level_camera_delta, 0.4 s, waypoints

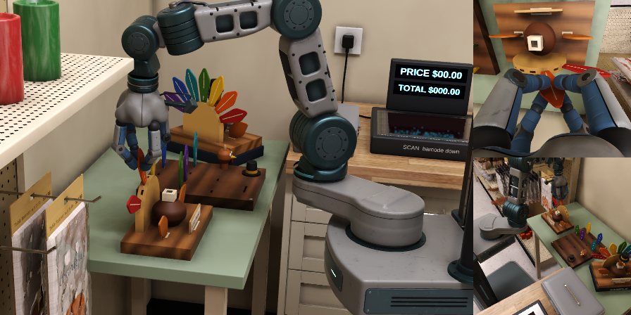R -171 541 1508, -3 99 15, -82 6 -57, 13, tips 0 -16 157, 16 0 157, 0 16 157, -17 0 157. Camera 721, 1 33 94, 100 -4 0

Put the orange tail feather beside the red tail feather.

R500500501473500502510t500495501i505500501m500506499r496500501
